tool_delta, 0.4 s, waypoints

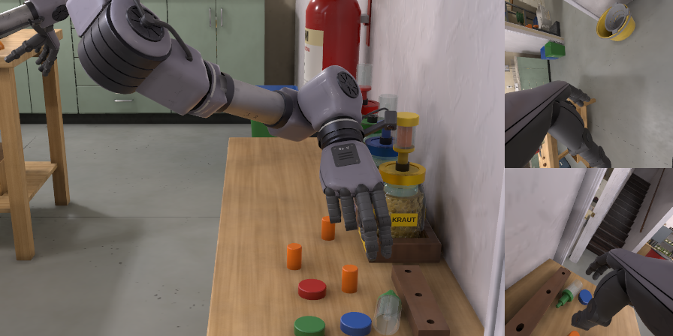R 162 406 873, 15 97 -18, 2 -18 -98, 72, tips 15 3 125, 24 90 126, 5 90 125, -11 40 66, -27 38 59. L -559 327 1739, -68 74 3, -45 -39 -80, 96, tips 15 12 123, 26 -105 124, 5 -106 125, -16 -106 122, -40 -102 103. Base. Camera 507, 0 33 95, 100 0 0

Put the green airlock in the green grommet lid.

R500540540515504535501t500500500i500500500m500500500r500500500l500500500 L500500500500500500500 B500500500
